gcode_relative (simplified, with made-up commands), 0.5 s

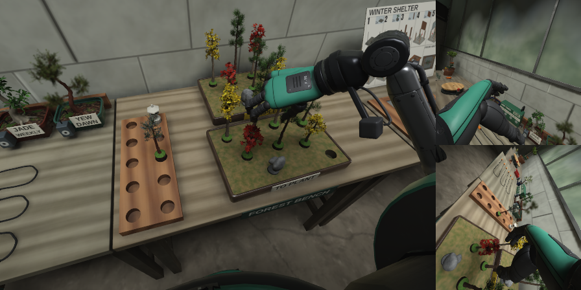R 387 -245 1065, 41 -9 -91, 28 96 3, 56, tips 16 11 124, 24 82 125, 6 82 125, -10 40 66, -22 39 60. L 286 496 1259, 86 -28 -43, -46 -79 -40, 96, tips 15 12 123, 21 -106 124, 4 -106 125, -13 -107 122, -28 -104 102. Base. Head -17 48. Camera 94 -24 1383, 60 -20 -78, -30 -95 1

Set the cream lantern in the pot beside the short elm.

T1 G91 G1 X61.6 Y98.4 Z-6.7 A1.3 B4.4 C-12.6 S55.5
